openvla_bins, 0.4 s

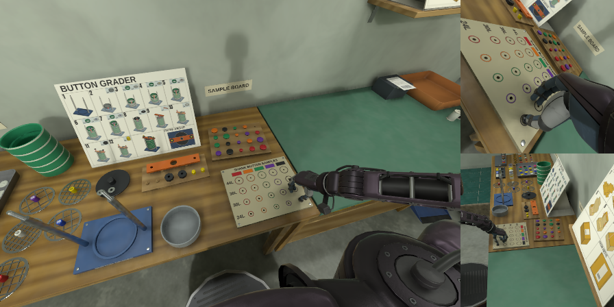R 223 131 607, 1 64 77, -59 -61 52, 25, tips 11 20 104, 20 57 106, 5 57 105, -8 34 55, -18 33 50. Base. Head -20 51. Camera 583, 0 -63 -77

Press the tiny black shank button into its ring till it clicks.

127 122 120 128 128 128 71 128 128 128 128 128 128 128 128 128 128 128 128 128 128 128 128 128 128 128 128
